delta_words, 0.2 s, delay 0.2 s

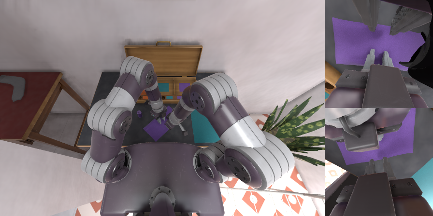R 49 723 296, -14 98 15, 71 0 70, 26. L -8 760 346, 15 98 -16, -71 -1 -70, 26. Base. Head 0 60. Camera 1576, 0 87 50, 100 0 0

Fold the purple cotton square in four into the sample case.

R left 1 down 1 away 1 tipaway 0 L left 11 up 19 away 11 tipaway 0 B500500500 E500499
